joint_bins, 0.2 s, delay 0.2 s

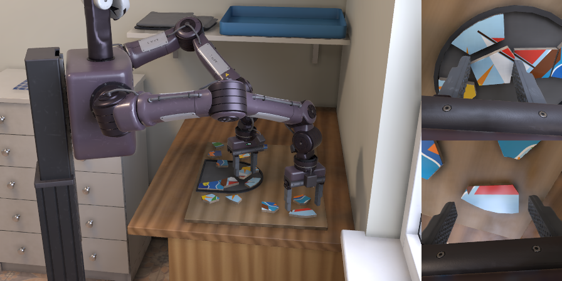R joints 105 28 -128 67 -66 23 -145, 603 -254 50, 0 0 -100, 100 9 0, 86. L joints 112 1 -126 86 -56 24 -86, 494 -10 54, 0 0 -100, -99 -17 0, 50. Torso joints 670. Base. Camera 11 -1620 883, 20 90 -39, 97 -22 0

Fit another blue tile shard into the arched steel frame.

128 128 128 128 128 128 129 200 128 128 128 127 128 129 127 90 128 128 128 128
